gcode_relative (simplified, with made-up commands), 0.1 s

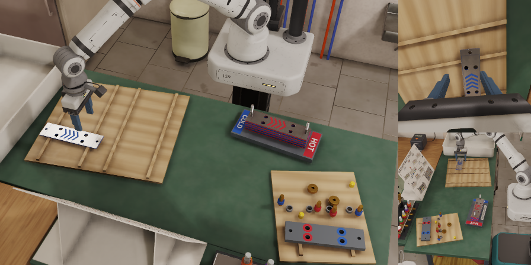R 586 -383 95, 0 1 -100, 100 2 0, 66. Base. Camera 1456 284 1156, -64 -22 -74, -32 95 0

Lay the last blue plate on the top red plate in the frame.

G91 G1 X4.6 Y-14.4 Z-10.2 A0.0 B-0.2 C0.3 S66.1
